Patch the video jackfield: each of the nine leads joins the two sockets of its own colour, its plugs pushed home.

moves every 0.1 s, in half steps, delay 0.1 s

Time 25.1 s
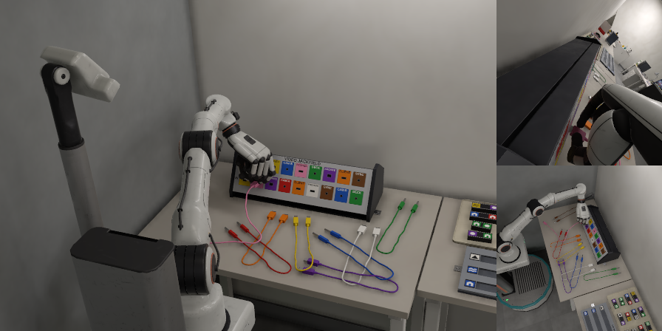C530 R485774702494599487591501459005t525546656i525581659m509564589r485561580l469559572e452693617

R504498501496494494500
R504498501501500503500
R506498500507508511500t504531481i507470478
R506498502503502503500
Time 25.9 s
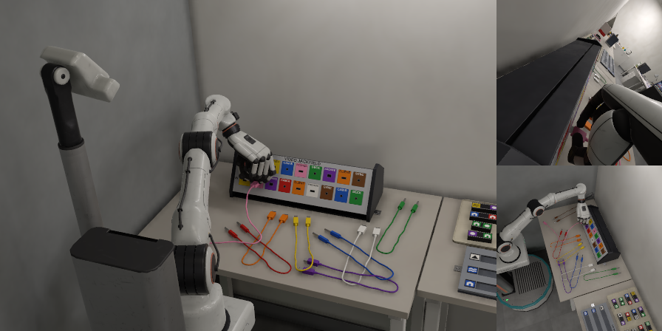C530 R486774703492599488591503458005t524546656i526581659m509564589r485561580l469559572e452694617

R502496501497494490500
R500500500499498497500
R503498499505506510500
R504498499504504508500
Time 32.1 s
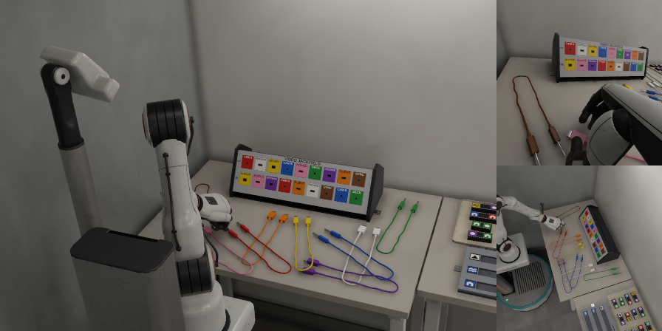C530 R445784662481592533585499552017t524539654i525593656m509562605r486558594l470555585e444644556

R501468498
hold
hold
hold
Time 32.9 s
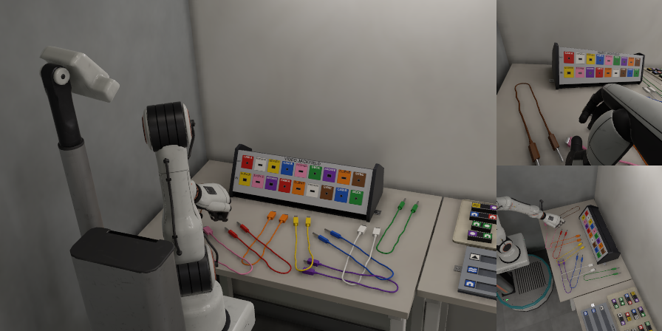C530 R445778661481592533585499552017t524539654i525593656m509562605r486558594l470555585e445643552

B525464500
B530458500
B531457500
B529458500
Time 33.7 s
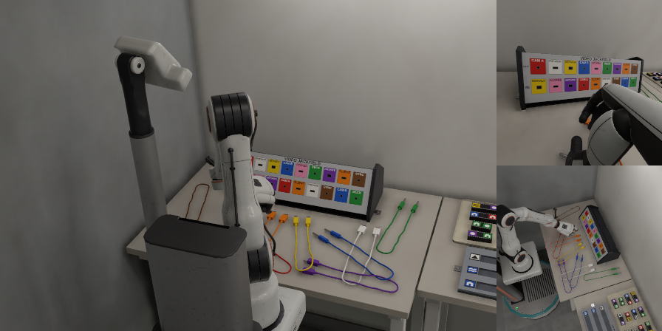C530 R481778670480592533585500552017t524539654i525593656m509562605r486558594l470555585e479643560

hold
hold
hold
R479490488502508501500
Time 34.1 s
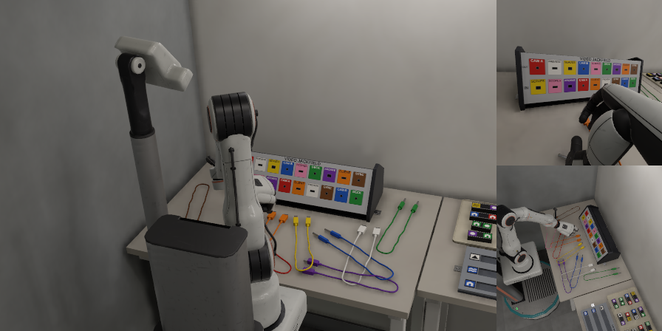C530 R480778669480592533585500552017t524539654i525593656m509562605r486558594l470555585e480643560

R452482475502516501500
R422486458500516500500
R400500448497512501500
R396520446496498501500
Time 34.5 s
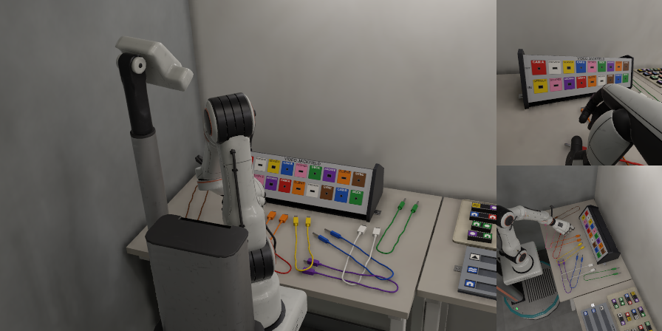C530 R471775664483592535590499544017t524539654i525593656m509562605r486558594l470555585e478643557

R403534451494482500500
R432536463496472501500
R459528477497468501500
R481516487497478503500
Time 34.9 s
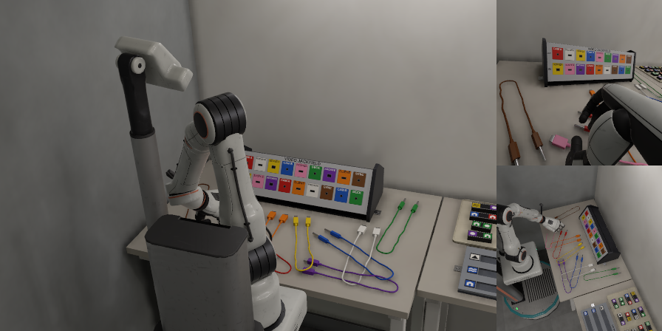C530 R451781654482593532586499552017t524539654i525593656m509562605r486558594l470555585e473644559

hold
hold
hold
R497506509500506500500
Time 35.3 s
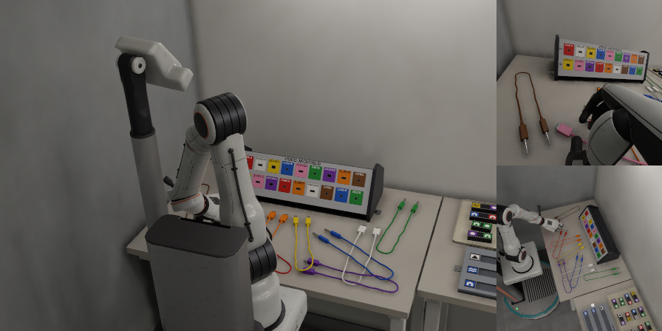C530 R448783653478593529580500559017t524539654i525593656m509562605r486558594l470555585e473643558

R491512520500510500500
R489524526498512499500
R490534522498512499500
R493536513
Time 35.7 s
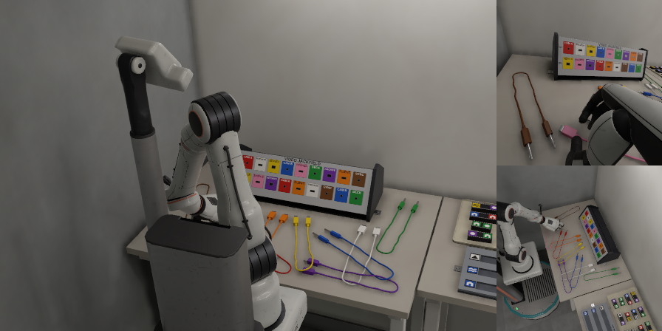C530 R446786656480593530584500554017t524539654i525593656m509562605r486558594l470555585e469645565

R499530504
R503520499502500501500
R503512499
hold
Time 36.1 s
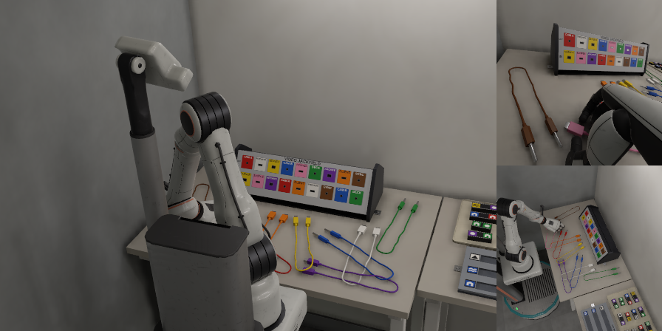C530 R446793658481593531586500552017t524539654i525593656m509562605r486558594l470555585e464648572

Rt500501500i500498500m500500499
Rt500505499i501495499m500500496r500500496l501501497
Rt500509498i501491497m500499495l501501496
Rt500509498i501492497m500500495r500500496
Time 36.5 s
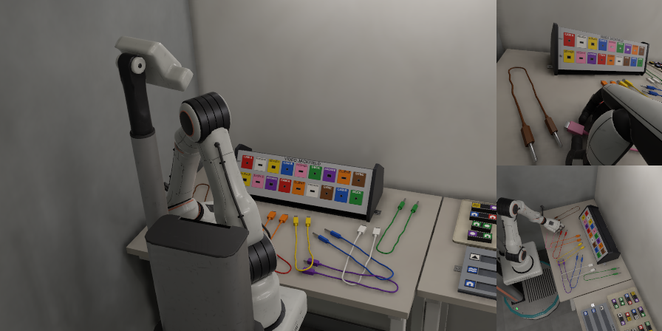C530 R446794658481593531586500552012t525542653i525589655m509562603r486558591l470556583e463648572

Rt500507498i501494498m500500495r500500496l501501496
Rt500506499i501495499m500500496r500500496
Ri501494499m500500496r500501496l501501497
R501500498t500507499i501493498m500500496r499501496l500501497
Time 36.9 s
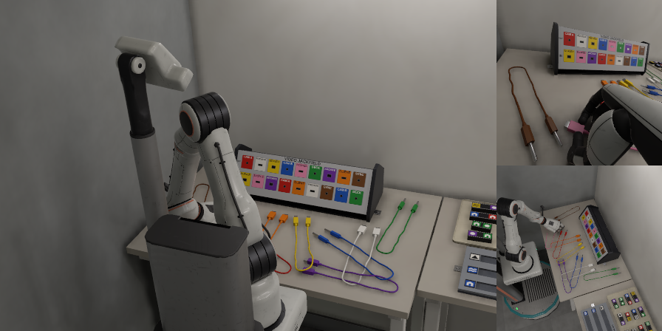C530 R446794658481593531586500552005t525547652i526585654m509561596r486558586l470557578e463648572

Ri501492498m500500496r499501496l500500497
Rt500508498i501491497m500501496r499501496l500501497
Rt501510497i502489496l500501497
R501498498t501513495i502487494m500502498r500502498
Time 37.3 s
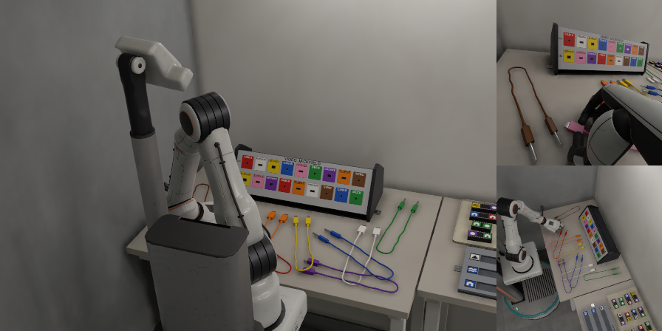C530 R446794658481593531586500552005t525548653i526585655m509562591r486559581l469559574e463648572

R503490499t501514495i502486494m500502498r500502498
R503472503501502498500t501513495i502487494l500501499
R510452508499508496500t501509497i502491496r499502498l500501499
R519434519494522492500t501507498i502492497m500500499
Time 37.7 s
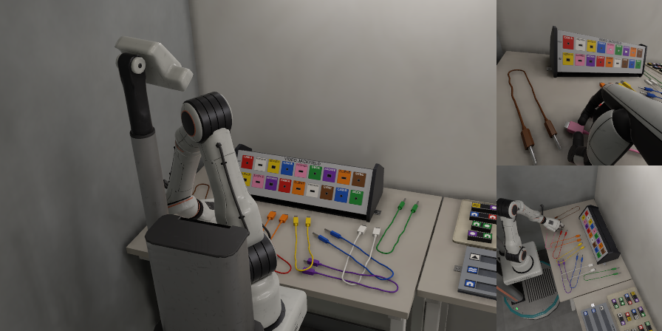C530 R446790659483593531586499551005t525548654i525585656m509564589r486561580l469560572e465648570

R532424530490534486500
R545418546484546486500t501508497i501491496
R561420555477556486500t501510496i501489495m500500501
R566432559473558493500t502512495i502488494
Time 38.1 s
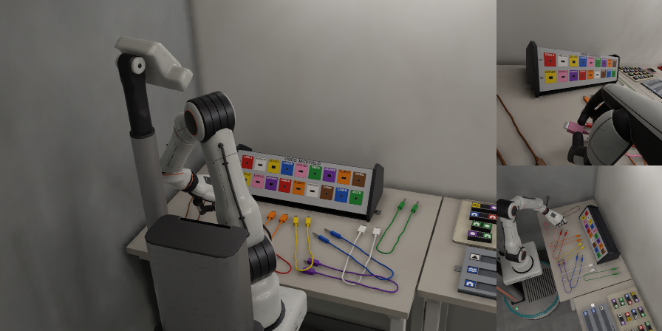C530 R455773666499597525597494525005t525548654i526585656m509564588r485562579l468560572e467647569

R567442562471556498500t502514494i503487493
R566454559471550503500t502515493i503485492
R567464557472546507500
R566474555473544510500t502516494i503484492
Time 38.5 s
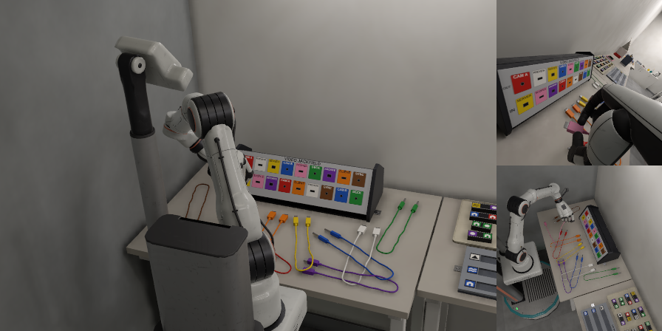C530 R469761678505600502599496486005t525548654i526584656m509564589r485562579l468560572e466654586

R557494550476536513500i503484492
R544516543483528513500
R529532531491518507500
R513540517497508503500
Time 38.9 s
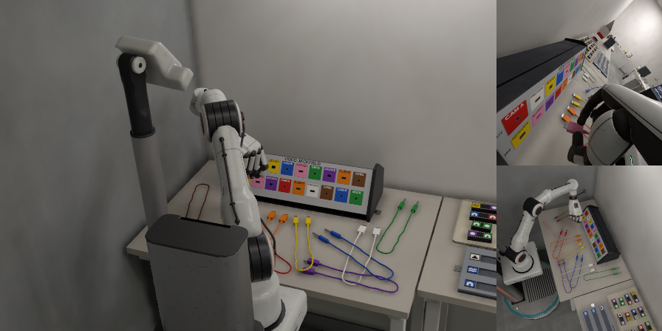C530 R479761688494599485592500462005t525548654i527585657m509564589r485562579l468560572e470668606

R504532508
R502518505
R502506501
Rt501511496i501488494m500500499
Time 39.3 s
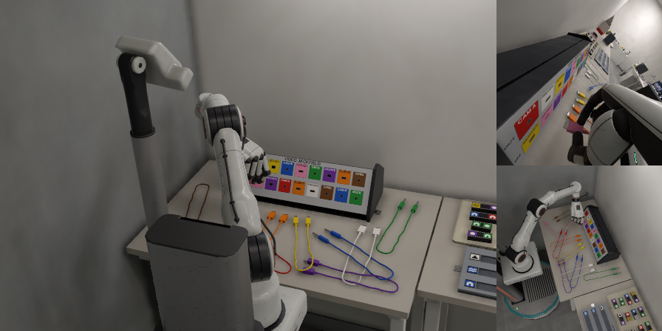C530 R480768690493598484592500460005t525548654i527585657m509564589r485562579l468560572e470673612

Rt501506497i500492496
hold
hold
hold
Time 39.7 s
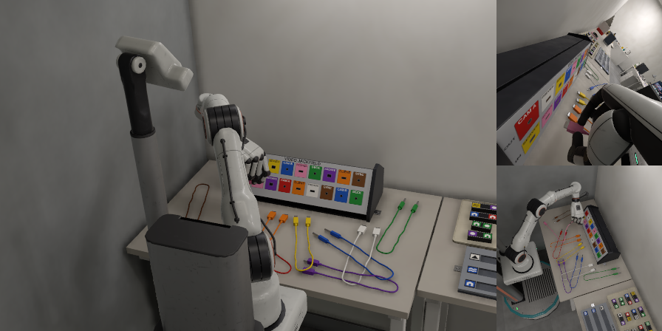C530 R480768690493599485592500460006t525547654i525584656m509564588r485562579l468560572e470673611

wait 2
R506506508498502499500
R512514521496504499500
R514522526497506497500t501508497m500500501
R512520525499506497500t501510496i502490495
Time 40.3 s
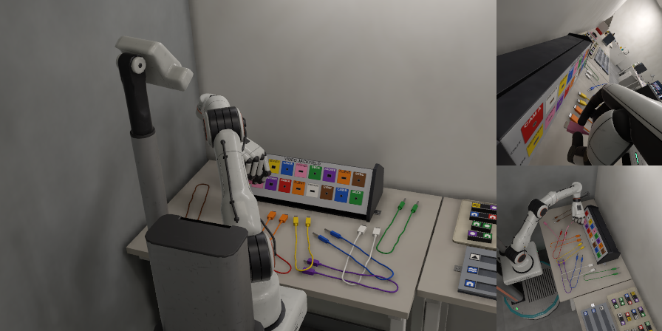C530 R481770694493598483591499458006t525547654i525584656m509564588r485562579l468560572e470680617

R508510513t501511496i502489495
R503500503500500500500t502513495i503487493
R501496498t501512495i502488494
Rt501507497i501492496m500500499
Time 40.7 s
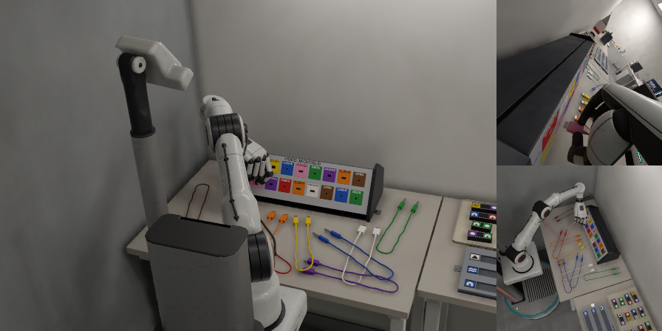C530 R482772697494598482590498457005t525548654i526584656m509564589r485562579l468560572e470683619

Rt501507498
R504500506498502499500
R506504513496504499500
R507508511t501508497
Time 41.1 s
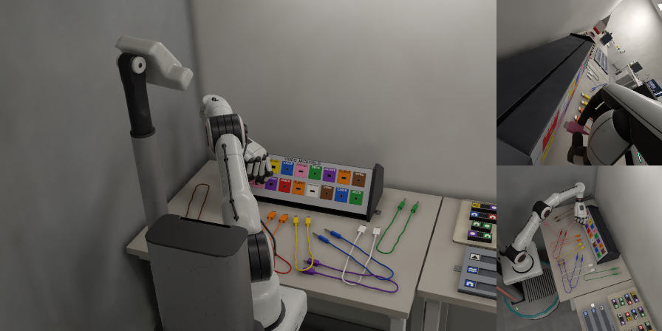C530 R483772697494598482590497456006t525547655i525584656m509564588r485562579l468560572e470685620

R506506508498502499500t501510496i502490495m500500501
Rt501509497i502491496
Rt502509496i502490495
Rt502511496i502488494
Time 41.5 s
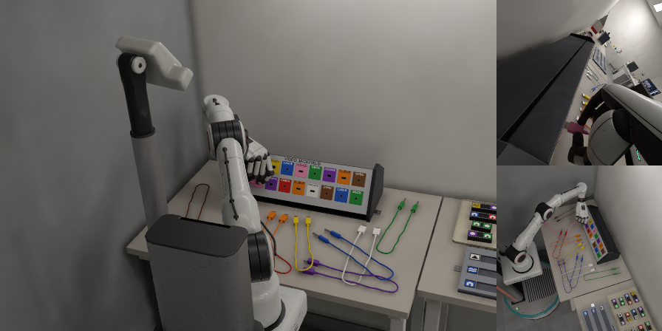C530 R483773699495598480589496454005t524548654i525585656m509564589r485562579l468560572e470690623

Rt502513495i502487493
Rt503516493i503484491r500500501
R498496493t503518492i503482490
R496492488i504482490
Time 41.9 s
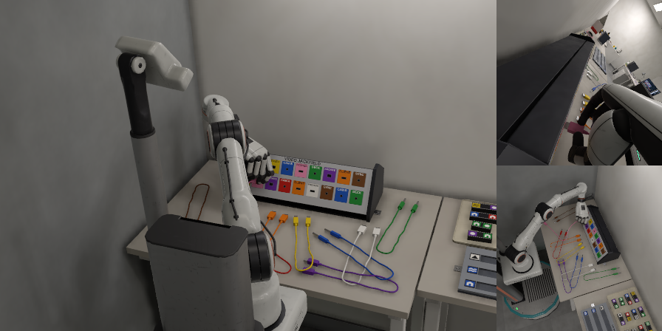C530 R483773699495598480589496454005t524548654i525585656m509564589r485562579l468560572e470690623

R495490485t502516493i503484491r500500499
R495490485t502512496i502488494m500500499
R498492489t501508498i501491496
hold
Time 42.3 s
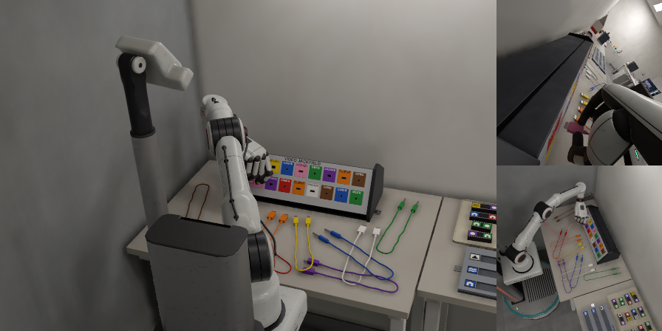C530 R482772697495598480589496455005t525548654i525584656m509564589r486561579l468560572e470686621

Rt501508497
hold
hold
R504502501502496501500
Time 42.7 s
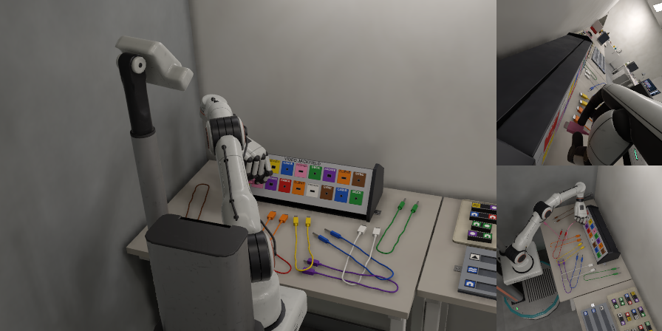C530 R482772697495598480589496455006t525548655i525584656m509564588r486561579l468560572e470686620

R506504506506494500500
R507504509506496500500
R507504509506498502500t501510496i502489495m500500501
R506504506505502504500t502509496i502490495
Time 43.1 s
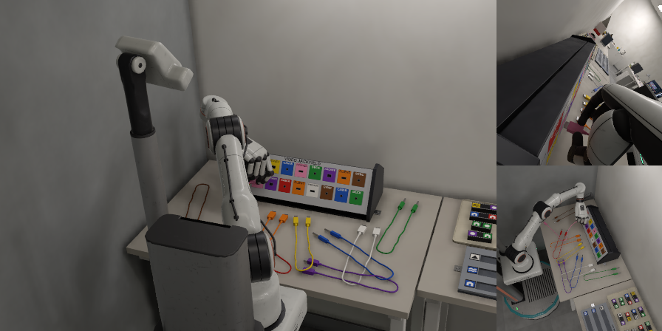C530 R484773699495598483590498457005t525548655i525584656m509564588r486561579l468560572e471685620

R502500501504502506500t501508497i501491496
R502498501502498501500t502509496i502490495
R500498500498496495500t501511496i502489494
R500500500499498497500t502513495i503487493
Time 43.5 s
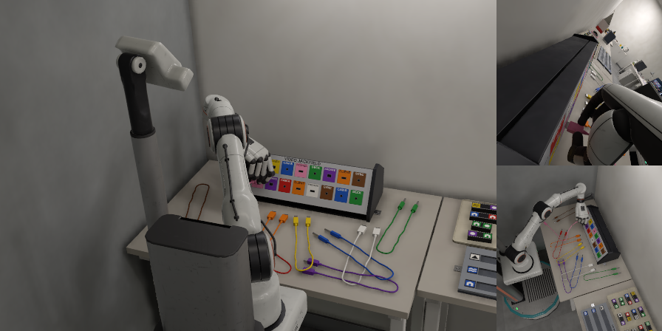C530 R484773699494599485590499457005t525548654i525584656m509564589r486561579l468560572e471684620

R501500498501502503500t502514494i503485492
Rt502516493i503484491
Rt502518492i503482490
hold
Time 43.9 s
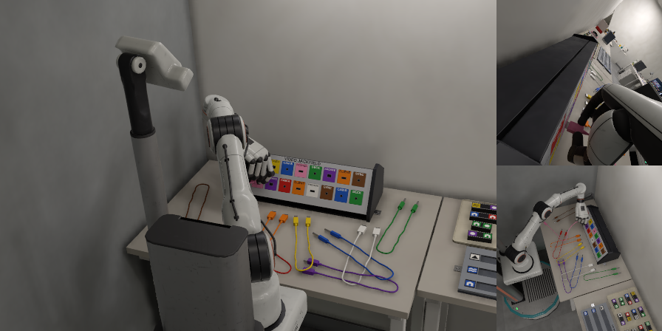C530 R484774700493599485590500457005t525548654i525584656m509564589r486561579l468560572e471684620

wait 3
R502500501t503521490i504479488
R504502501t504528485i506474483
R505504504i503472482
R501504504i500472481
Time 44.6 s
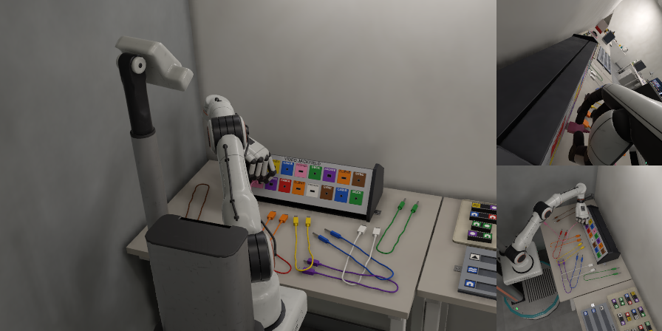C530 R484774700493599485590500457004t522549654i527585657m509564589r486561579l468560572e471685620

Rt507527486
hold
Ri506472482
hold
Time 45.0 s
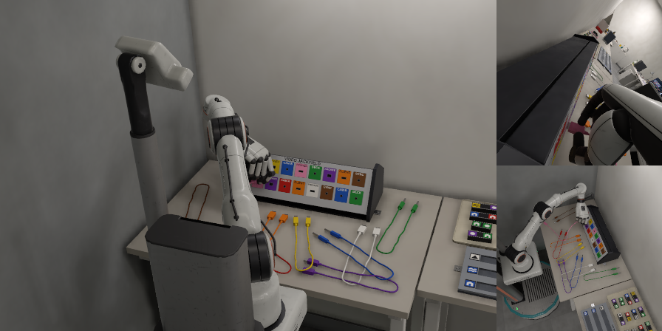C530 R484774700493599485590500457005t523548654i525585656m509564589r486561579l468560572e471685620

hold
Rt507529485
hold
hold
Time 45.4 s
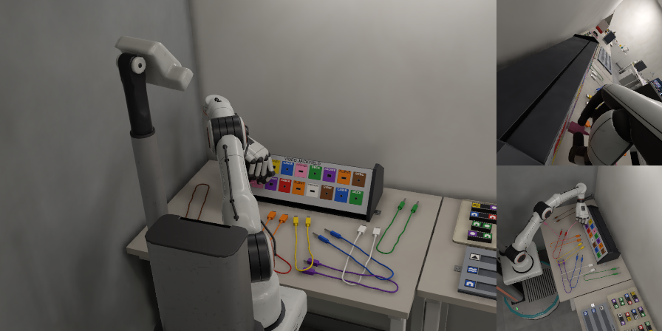C530 R484774700493599485590500457005t523548655i525585656m509564589r486561579l468560572e471685620

R502502501499498497500
R502502501496496494500
R504502499499502502500
R504502499504508512500
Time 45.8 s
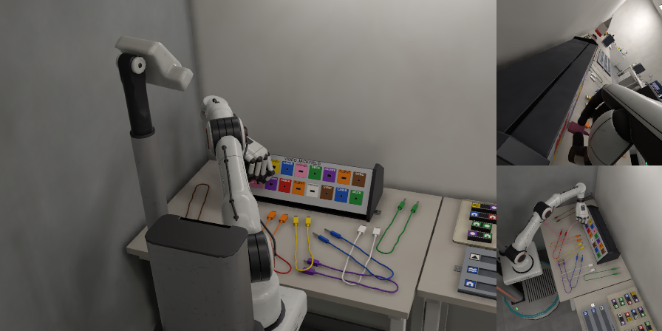C530 R484774700495599484591497458005t524548655i525585656m509564589r486561579l468560572e470686621

R506500500502502505500
R502502501495494490500
R502504501498498495500
R504504499503506510500
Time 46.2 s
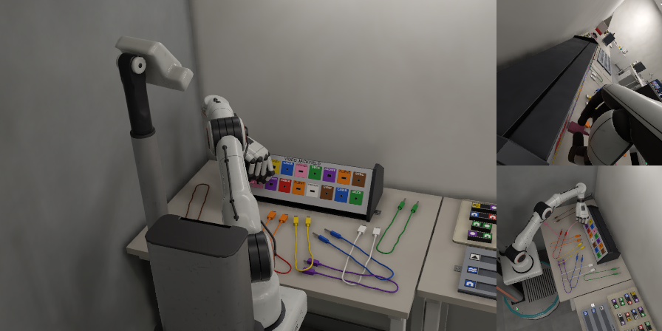C530 R483774701494599484590498457005t524548655i525585656m509564589r486561579l468560572e471686621

R508500501502502505500
R504502501496494492500
R503504503497498497500
R506504502503506510500
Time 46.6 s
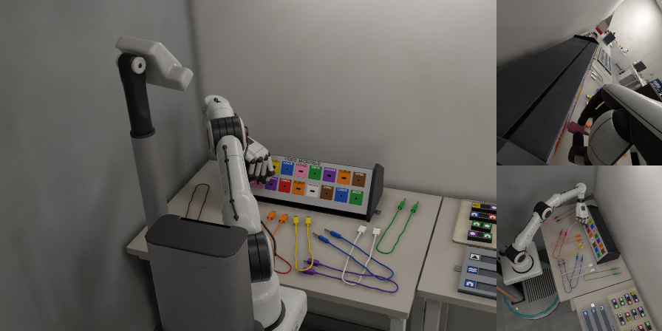C530 R484774701495599484591498458005t524548655i525585656m509564589r486561579l468560572e471686621

R508502503504504508500
R506504502499498497500
R503504503498496495500
hold
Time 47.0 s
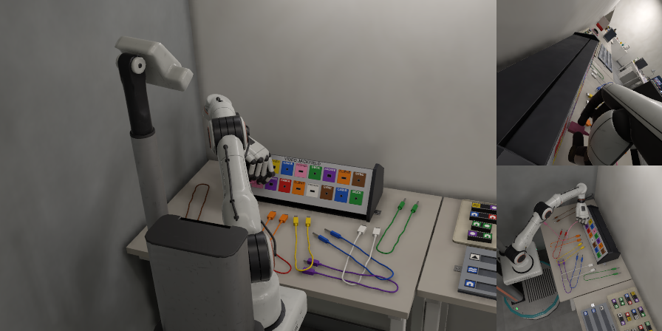C530 R484774701492599486590501456005t524548655i525585656m509564589r486561579l468560572e472686621

hold
R506504502497494497500
R505504504496492494500
R505504504501500504500
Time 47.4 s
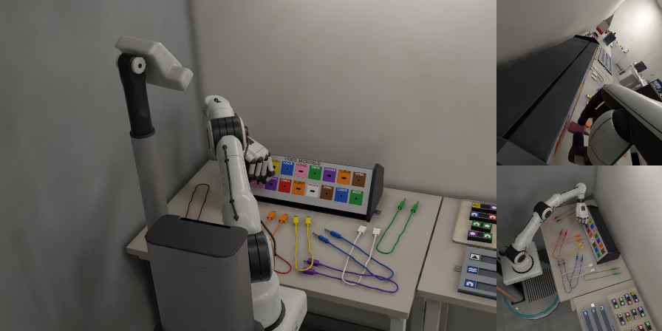C530 R484774701494599484591498458005t524548655i525585656m509564589r486561579l468560572e471686621

R508504503506506513500
R509502503501500503500
R504502501494492492500
R502504501498498499500
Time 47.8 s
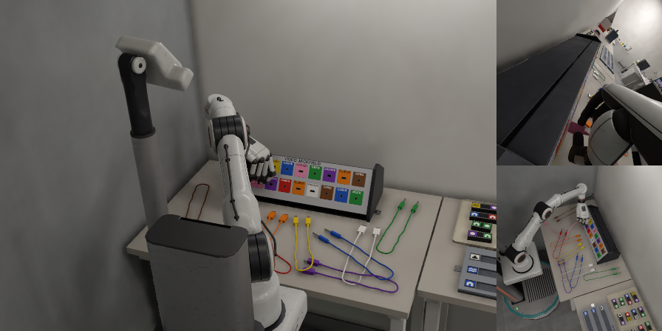C530 R484774701492599485591501458005t524548655i525585656m509564589r486561579l468560572e472685620

R504502499503506510500
R504502499499500502500
R502502501495494490500
R502502501499500497500
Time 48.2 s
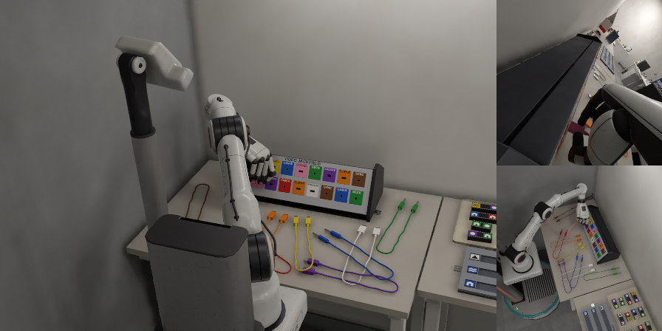C530 R484774701494599484591499459005t524548655i525585656m509564589r486561579l468560572e471686621

R504502499505506510500
R504502499504504508500t507529484
R504502501499498497500
hold
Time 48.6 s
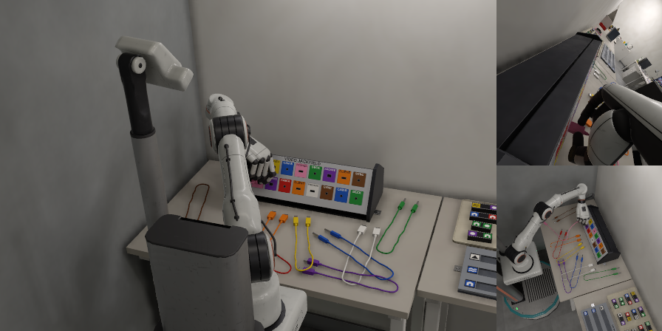C530 R484774701490599487590503457005t524548655i525584656m509564589r486561579l468560572e472685620

hold
R502502501498500499500t506522489i505478488
R503500499t502508497i501492497
Rt500499500i500501500
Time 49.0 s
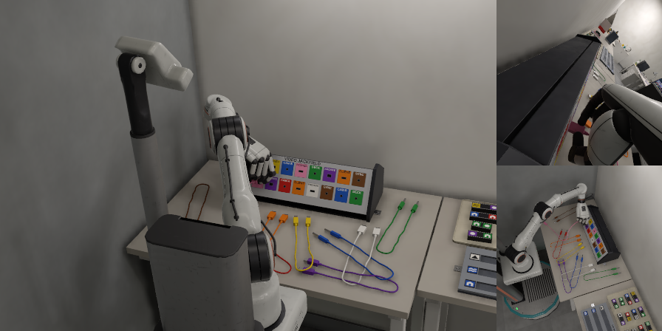C530 R484774702492599485591501458005t524548655i525585657m509564589r486561579l468560572e472686621

R501496498t500499500
R501490496t501498500i500502500
R503482492t501498500i500502500
R509468486t500496500i499505500m500499502r500499502l500499502
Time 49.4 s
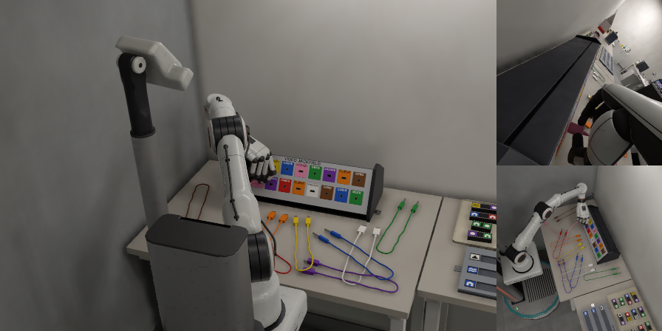C530 R485773701492599485591501458009t524546655i525587657m509564589r486561579l468560572e472685620

R521458478t500497500m500499508l501496504
R544454460m500499508r500497508l501498506
R565456447m500500509r500498505l502497505
R575460444m500499508r500498509l501499507
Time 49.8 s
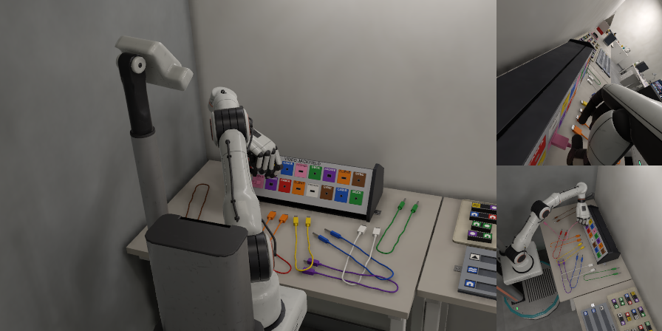C530 R492765695492599486591501458013t524543655i524591657m509563597r486559585l469557577e474677615

R574468446m500499507r500499507
R558480457m500500503r500499506l500501504
R537488473m500500502l501500503
R517494487
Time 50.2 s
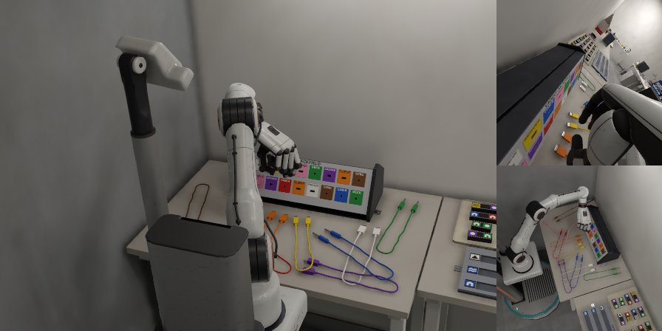C530 R505759685491599486591502458013t524542655i524592657m509562604r486557593l469556583e481666605

hold
R501498498
hold
B499501500
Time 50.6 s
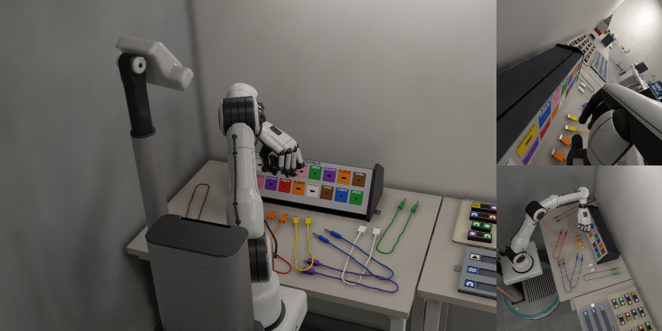C530 R507759685492599485591501458013t524542655i524592657m509562605r486557594l470555585e481665604

B497507500
B492519500
B485532500
B480542499
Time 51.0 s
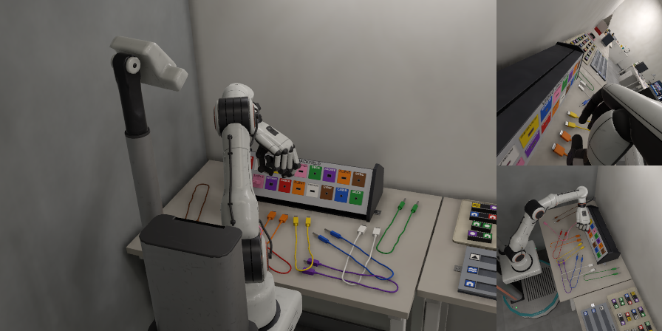C530 R499759684491599485591501458013t524543655i524592657m509562605r486557594l470555585e473665604

B477550499
B476554500
B476554500
B477550499
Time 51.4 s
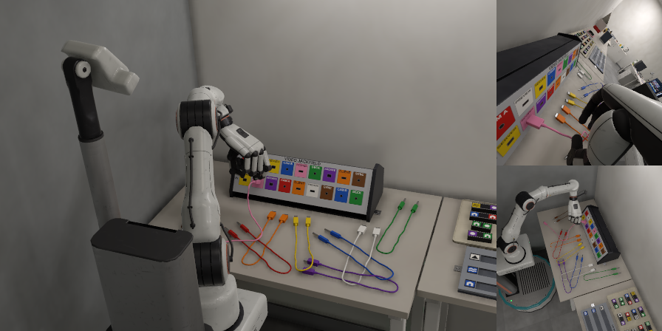C530 R477759683492599485591501458013t524542655i524592657m509562605r486557594l470555585e455665603

B480544499
B484534500
B489523500
B495510500
